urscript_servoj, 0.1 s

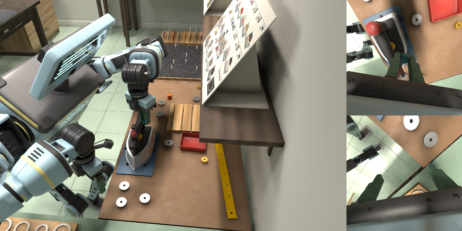R joints 141 51 -86 127 -72 97 5, 405 -200 109, -1 0 -100, 95 -30 -1, 97. L joints 150 23 -86 100 110 -101 -26, 470 71 193, 6 6 -100, 96 -27 5, 19. Torso joints 255. Base. Camera 882 -586 862, -31 70 -65, 92 40 -1
servoj([2.4621, 0.8866, -1.4983, 2.2206, -1.2632, 1.6885, 0.0895]) # right
rq_move(30) # right
servoj([2.6183, 0.3942, -1.4985, 1.7536, 1.9198, -1.7685, -0.4512]) # left
rq_move(211) # left
set_torso([0.255])
set_base([0.000, 0.000, 0.0000])

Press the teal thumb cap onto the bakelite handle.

servoj([2.4629, 0.8870, -1.4975, 2.2207, -1.2623, 1.6885, 0.0895]) # right
servoj([2.6697, 0.2623, -1.4979, 1.6525, 1.9776, -1.7659, -0.2467]) # left
rq_move(255) # left
